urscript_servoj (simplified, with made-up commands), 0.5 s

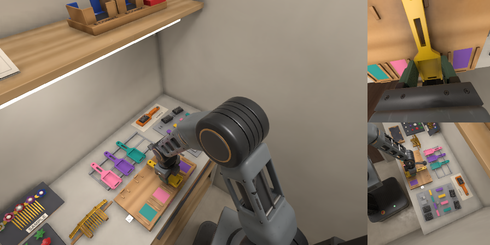R joints 20 28 120 -1 31 -10, 425 -133 60, 1 -2 -100, -14 -99 1, 51. Torso joints 493. Base. Camera 210 162 759, 30 -61 -73, -89 -45 1
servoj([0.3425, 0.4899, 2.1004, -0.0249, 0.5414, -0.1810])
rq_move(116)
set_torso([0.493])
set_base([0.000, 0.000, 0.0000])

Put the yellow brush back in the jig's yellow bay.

servoj([0.3275, 0.5144, 2.1019, -0.0912, 0.5196, -0.1084])
rq_move(143)
